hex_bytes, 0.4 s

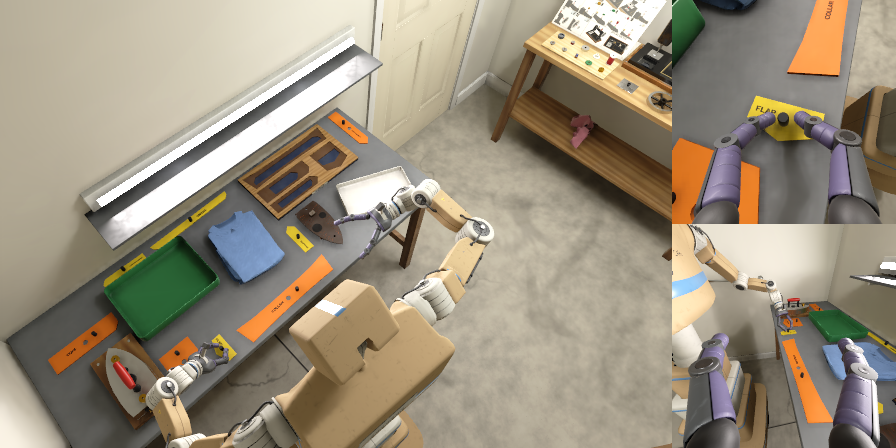R 41 1352 759, -82 17 -54, -54 4 84, 126, tips 0 -74 146, 0 74 147. L -409 1658 493, 32 71 63, 89 0 -45, 21, tips 0 20 146, 0 -18 147. Base. Camera 1684, 0 86 52, 100 0 0

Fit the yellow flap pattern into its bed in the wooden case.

8008008008008008000008008008008008008007F9806809800800800EF68007BF80D800849801800800800
